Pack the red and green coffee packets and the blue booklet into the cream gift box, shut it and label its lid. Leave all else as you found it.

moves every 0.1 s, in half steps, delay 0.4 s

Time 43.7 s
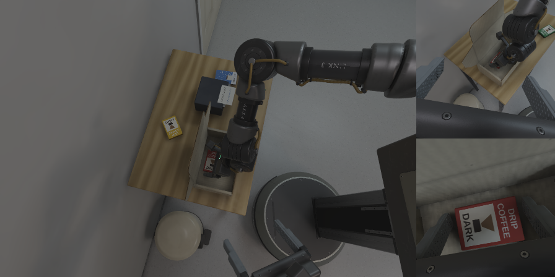C573 R498737301449585513525500597097e531636341 L521641243459561568591529529110e531604138

R506472500
R514450497
R519434495500500500503
R523420498
R525416504500502500500e485444501
R529422521499504503500
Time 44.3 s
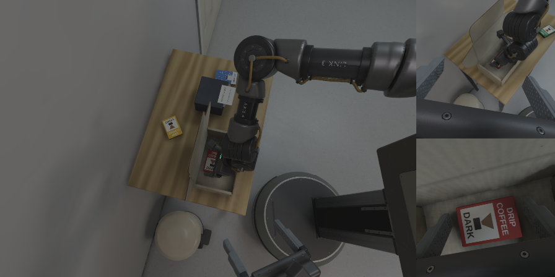C573 R498734301449585513525500597097e531634342 L521641243459561568591529529110e531604138

R536436540496506506500
R547456564490506508500
R554474578486504509500
R556488584484504510500
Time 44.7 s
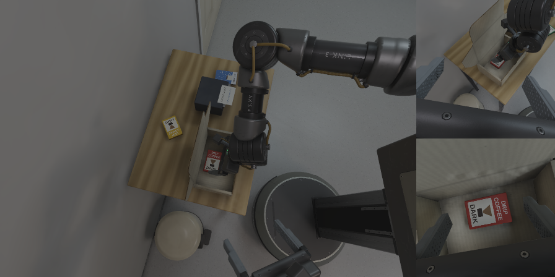C573 R503718301449585513525501597100e529626343 L521641243459561568591529529110e531604138

R555496582484504510500
R555498580486506509500
R556498584488506509500
R556500588495508508500
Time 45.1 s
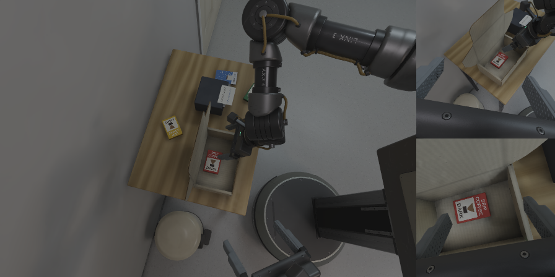C573 R513709314445583508528509596100e534620357 L521641243459561568591529529110e531604138

R556504595501512508500
R554514591508516505500
R551522588514518503500e585512524
R548532585518518502500
